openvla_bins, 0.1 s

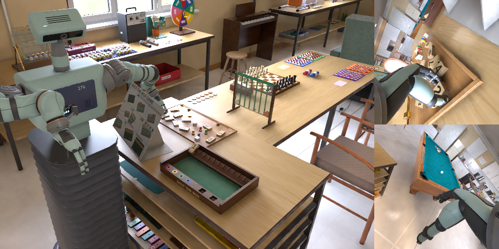R -338 121 970, -1 87 50, 69 37 -63, 81, tips 13 -10 103, 20 89 104, 5 90 105. L -166 -79 2041, 11 79 60, -75 -33 57, 34, tips 13 -16 104, 20 -63 106, 5 -63 105. Base. Camera 973, 1 -87 -50

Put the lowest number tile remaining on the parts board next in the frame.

128 128 128 128 128 128 255 128 128 128 128 128 128 128 128 128 128 128 128 128 128 128 108 128 128 128 128 128 128 128 128 128 128 128 128
